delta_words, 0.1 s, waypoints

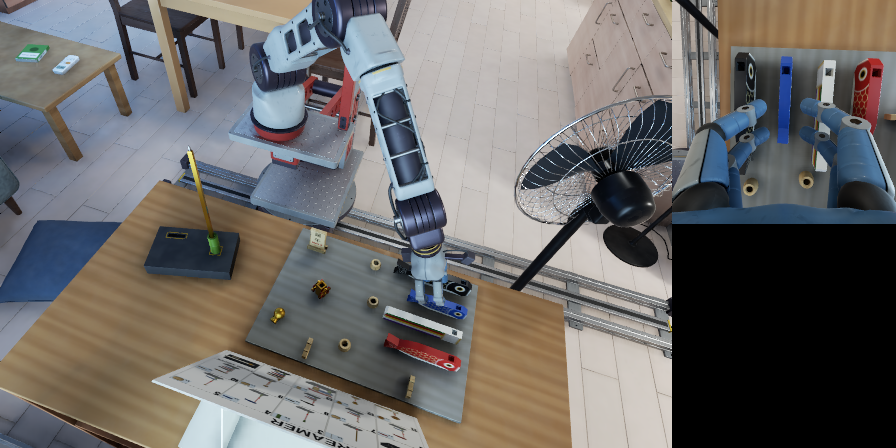R 290 760 441, 36 93 -7, -26 2 -97, 37, tips 19 -27 147, 18 26 147, -18 26 146, -18 -26 146. Base. Camera 854, 7 78 62, 100 -9 0

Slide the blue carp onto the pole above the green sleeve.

R right 11 down 1 near 2 tipnear 1 cw 4 open 1i500500500m500499499r500500499 B500500500
